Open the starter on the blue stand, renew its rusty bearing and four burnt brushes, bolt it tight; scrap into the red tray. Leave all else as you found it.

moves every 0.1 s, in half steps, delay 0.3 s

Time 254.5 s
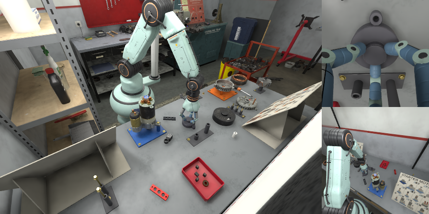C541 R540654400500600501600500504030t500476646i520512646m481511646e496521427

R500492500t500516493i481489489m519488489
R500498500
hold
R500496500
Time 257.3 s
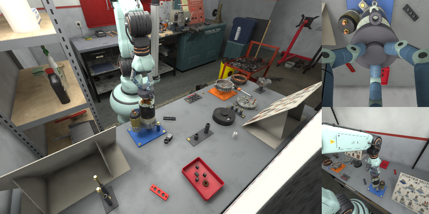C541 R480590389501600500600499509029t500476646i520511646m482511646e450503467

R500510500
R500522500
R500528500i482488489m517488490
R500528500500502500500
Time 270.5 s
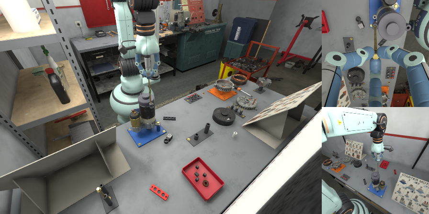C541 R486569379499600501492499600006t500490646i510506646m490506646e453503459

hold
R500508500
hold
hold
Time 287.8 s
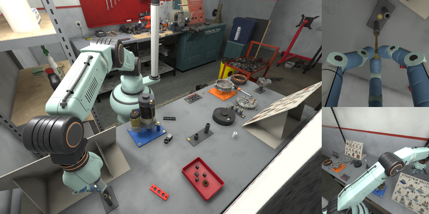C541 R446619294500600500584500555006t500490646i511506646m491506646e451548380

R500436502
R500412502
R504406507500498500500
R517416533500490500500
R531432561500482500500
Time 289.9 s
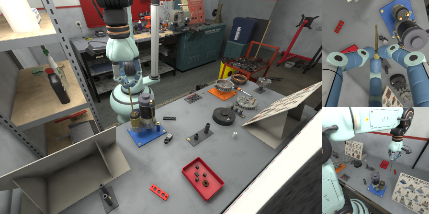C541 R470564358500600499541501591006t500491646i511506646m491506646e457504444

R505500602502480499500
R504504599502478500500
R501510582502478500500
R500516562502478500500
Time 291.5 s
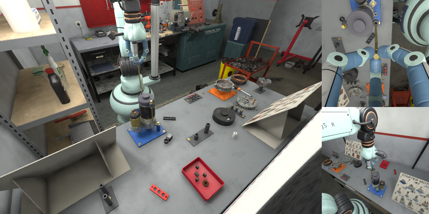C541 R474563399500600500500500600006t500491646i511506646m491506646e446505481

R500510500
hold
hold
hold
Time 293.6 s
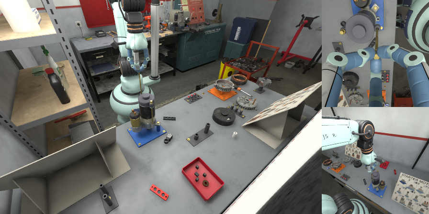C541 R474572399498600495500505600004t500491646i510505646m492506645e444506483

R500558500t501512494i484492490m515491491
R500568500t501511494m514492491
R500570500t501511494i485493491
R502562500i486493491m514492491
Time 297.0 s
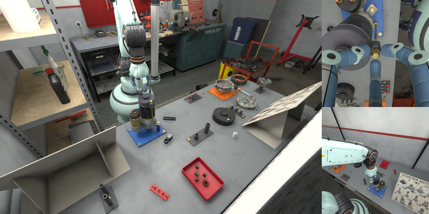C541 R473601399500600499500501600019t500483647i515509646m485509647e448504475

R500500500t500505500i497498500m504497500
hold
Rt500505500i496498500m504497500
Rt500505500i496498500m505497500
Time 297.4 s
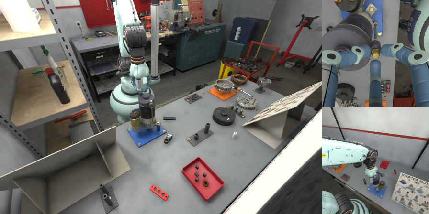C541 R474602399499600500501500600019t500483646i515509646m485509647e448504474

Rt500505500i496498500m505498500
Rt500499500i498499500m505498500
Rt500503498i496497498m504498497
Rt500506496i492495495m508495494
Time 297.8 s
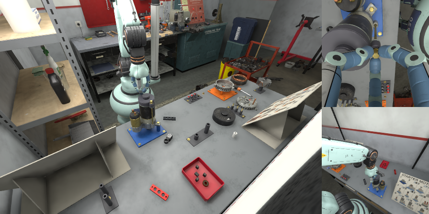C541 R474601399499600500501500600009t500489647i511507647m489506647e448504474

R500500500500508500500t500509495i491495494m509495493
R500500500500548500500t500507497i493496496m507496496
R500500500498592500500m507496496
R500500500498614500500i492496496m508495496
R500500500500616498500t500507497i491495495m509494495
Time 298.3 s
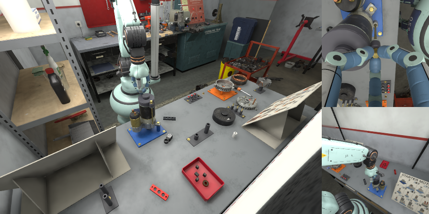C541 R474602399499600500503500600006t500489646i510506646m490505646e448504474

R500500500500616498500t500508496i490495494m510494494
R500500500500618500500
R500500500500616500500i489495494m509493494
R500498500500616500500
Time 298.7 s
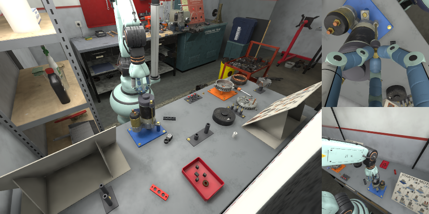C541 R473602399500600500572500569006t500489647i511506646m491505646e448504475

R500498500500618500500
R502500500500618500500
R502500500500616498500
R500498498500618498500
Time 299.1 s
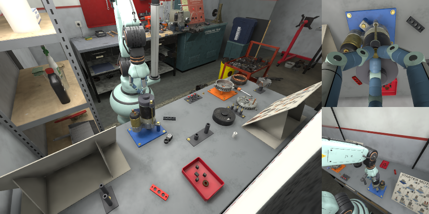C541 R473602399500600500599500488006t500489646i510506646m491505646e448504475

R500498498500616500500
R502500499500616500500
R500498498500618500500
R500498498500618500500t500509495i491496495
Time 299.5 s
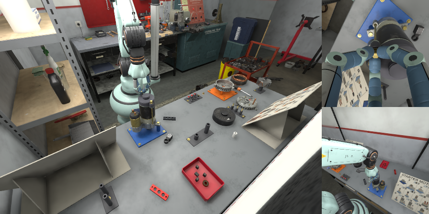C541 R473602399500600500553500415006t500489647i510505646m490505646e448504475

R500500498498618500500
R500498498498618500500
R500498498500616500500
R500498498500616500500
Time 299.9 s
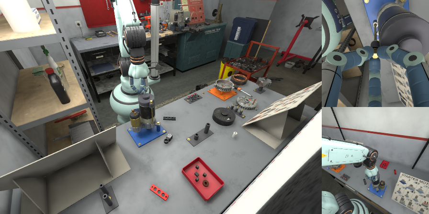C541 R473602399500600500468500405006t500489647i510505646m490504646e448504474

R500498498500618500500
R500498498498618500500
R500498498498618500500
R500498498500618500500
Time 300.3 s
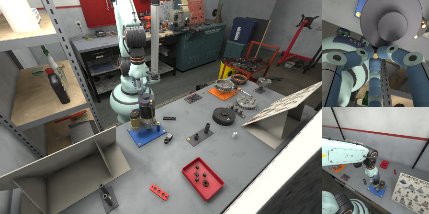C541 R473602399500600500406500465006t500489646i509506646m490505646e448504474

R499498498500618500500i491494494
R499498498500610500500
R500498500500568500500
hold
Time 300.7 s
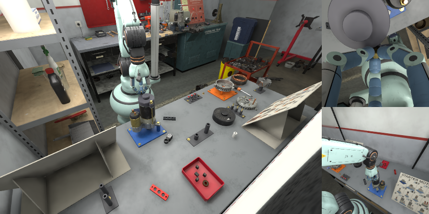C541 R474602399500600500414500550006t500490646i510506646m490505646e448504474

hold
hold
Rt500504498i495497497m505497497
Rt500501500i499500500m501500500
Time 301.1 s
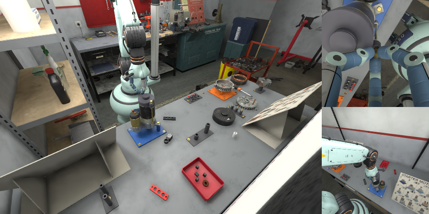C541 R474602399500600500451500587006t500490646i510506646m490505646e448504474

Rt500498500i502501500m498501500
Rt500496500i504502500m496502500
Rt500496499
Rt500497500i502501500
Rt500497500m498501500
Rt500498501i501500500
R500500500500476500500m499501500
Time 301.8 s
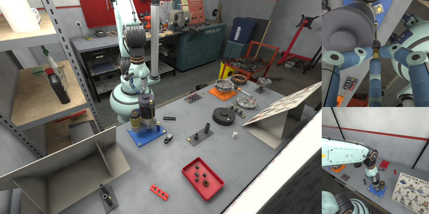C541 R474601399500600500451500587013t500486646i513508646m487507646e448504474

R500500500500428500500
R500498500500396500500t500499500
R500498500500386500500
R500498500500384500500
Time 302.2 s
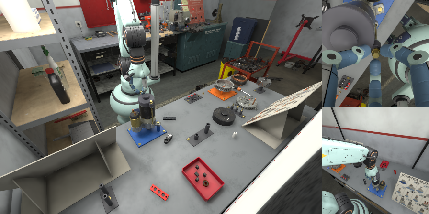C541 R474601399500600500439500579018t500483647i514508646m485508646e448504474

R500498500500384500500
R500498500500384500500
R500500500500384500500
R500500500500384500500
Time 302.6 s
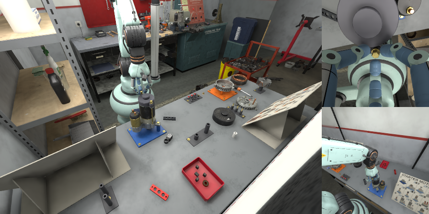C541 R474601399500600500400500505018t500482646i515508646m485509647e448504475

R500500500500384500500
R500500500500386500500
R500500500500384500500i501500501
R500500500500386500500
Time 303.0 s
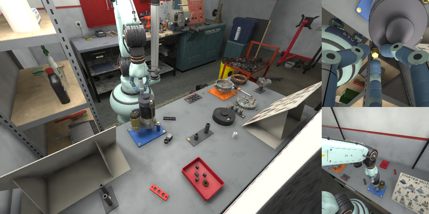C541 R474601399500600500432500427018t500482646i515508646m485509647e448504475

R500500500500386500500
R500500500500384500500
R500500500500384502500
R500500500500386502500
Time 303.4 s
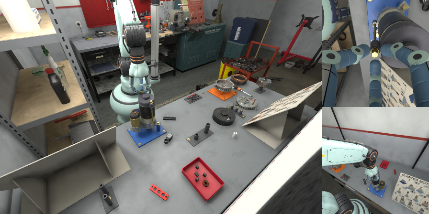C541 R474601399500600500513500401019t500482646i515509647m485509647e448504475

R500500500502384500500
R500500500502386500500
R500500498500386500500
R500502500500386500500
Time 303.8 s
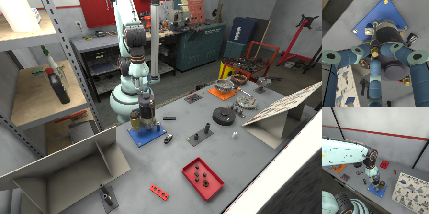C541 R474601399500600500584500446019t500482646i515509647m485509647e448504475

R500502500500384500500
R500504500500386500500
R500504500500384500500
R500502500500410500500
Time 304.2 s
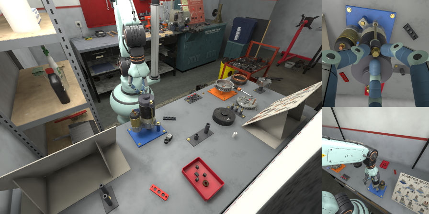C541 R473601399500600500596500529018t500482646i515509647m486508646e448504475

R500500500500458500500
hold
hold
Rt500505500i495497499m504498500
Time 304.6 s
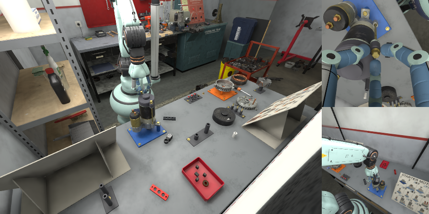C541 R473602399500600500552500585019t500482646i515509647m485508646e448504474

hold
Rt500505500
Rt500505500i496498500m504498500
Rt500505500i500501500m504498500
Rt500499500m504498500
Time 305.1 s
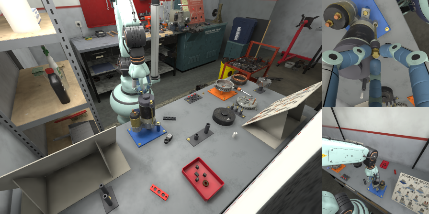C541 R474602399500600500551500586013t500486647i512507646m487507646e448504474

Rt500502498i496498498m503498498
Rt500506497i491495496m506496496
R500500500500508500500i491494495m507496495
R500500500498548500500t500507497i492495496
R500500500500592500500t500506497
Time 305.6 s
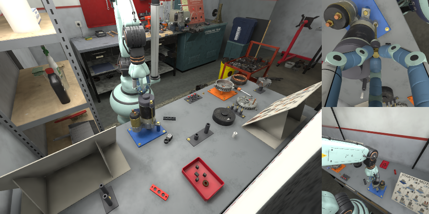C541 R474602399500600500551500586009t500488647i512507647m490506647e448504474

R500500500500610500500m507495496
R500500500500614500500t500507496i491495495m508495495
R500500500500616500500t500508496i489494494m509494495
R500500500500614500500
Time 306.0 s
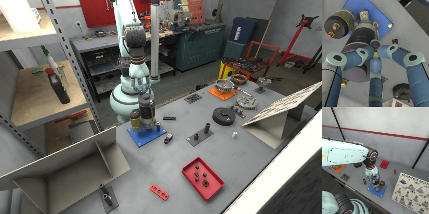C541 R473602399500600500578500562006t500489647i510506646m491506646e448504475

R500500500500614500500
R500500500500616500500
R502500500500616500500
R502500499500614500500
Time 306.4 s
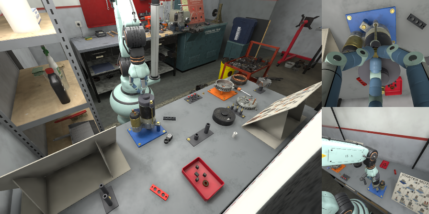C541 R473602399500600500598500481006t500489646i510505646m491506646e448504475

R500498498500616500500
R500498500498616500500
R500500500498616500500
R500500498500616498500
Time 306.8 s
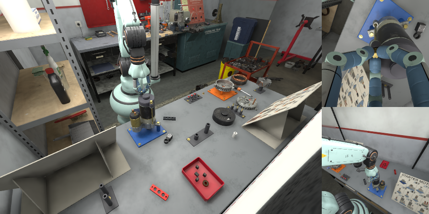C541 R473602399499600500548500412006t500489647i510505646m491505646e448504474

R500500498500614498500
R500500498500614500500
R500498498500616500500
R500498498500616500500
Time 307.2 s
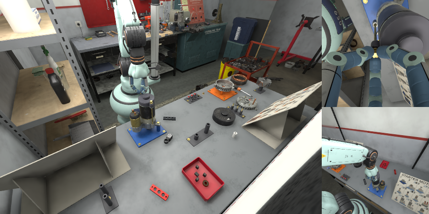C541 R473602399500600500463500407006t500489647i510505646m491505646e448504474

R500500498500616500500
R500500498500616500500
R500498498500618500500
R500498498498616501500
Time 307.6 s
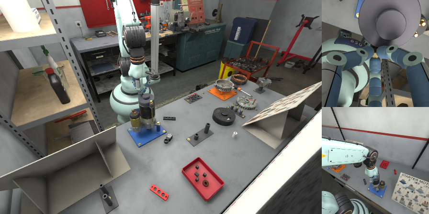C541 R473602399500600500405500468006t500489647i510505646m490505646e448504474

R500500498500614502500
R500500498500610500500t500508496i490494494m510493494
R499500498500568500500
hold
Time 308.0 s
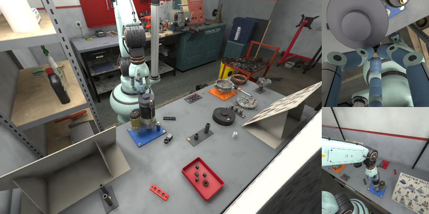C541 R474602399500600500415500552006t500489646i510506646m491506646e448504475

hold
hold
Rt500504498i495497497m505496497
Rt500500501i500499500m501500500
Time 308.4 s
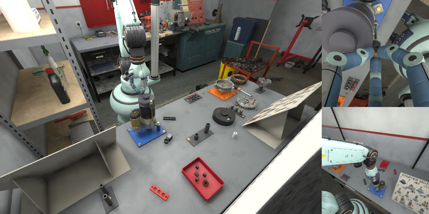C541 R474602399500600500453500588006t500490646i510506646m491506647e448504474

Rt500498500i502501500m498501500
R500500500500500500500t500495500i504502500m497502500
Rt500495499m496502499
Rt500496500
hold
Rt500498500
R500500500500474500500
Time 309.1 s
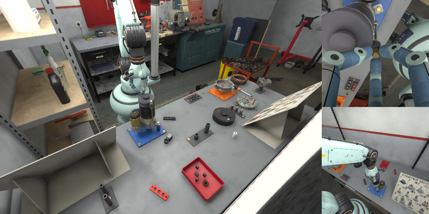C541 R474602399500600500453500588013t500486646i513508646m488508647e448504474

R500498500500428500500
R500498500500396500500
R500498500500384500500
R500498500500384500500
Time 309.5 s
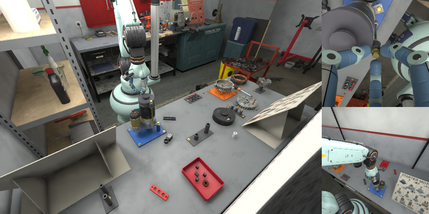C541 R474602399500600500446500584018t500483646i514508647m486509646e448504474

R500498500500384500500
R500498500500386500500
R500500500500384500500
R500500500500384500500
